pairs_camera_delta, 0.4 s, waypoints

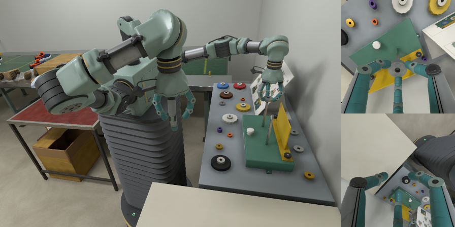R 12 15 590, 9 83 54, 5 -55 84, 52, tips 0 -34 146, 30 17 146, -29 17 146. L 464 -77 981, 10 83 54, 22 -55 80, 35, tips 0 25 146, 23 -13 146, -22 -13 146. Base. Camera 736, -10 -84 -54

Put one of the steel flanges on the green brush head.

R: position x=+0 y=+0 z=+0 grip=-1 thumb thumb_x=+0 thumb_y=+1 thumb_z=+0 index index_x=+0 index_y=+0 index_z=+0 middle middle_x=+0 middle_y=+0 middle_z=+0 | L: position x=+5 y=+44 z=+30 rotation rx=-13.8 ry=-0.5 rz=+3.2 grip=-15 thumb thumb_x=+0 thumb_y=-7 thumb_z=-3 index index_x=-9 index_y=+7 index_z=-4 middle middle_x=+9 middle_y=+5 middle_z=-4 | base forward=+0 left=+0 turn_left=+0.0
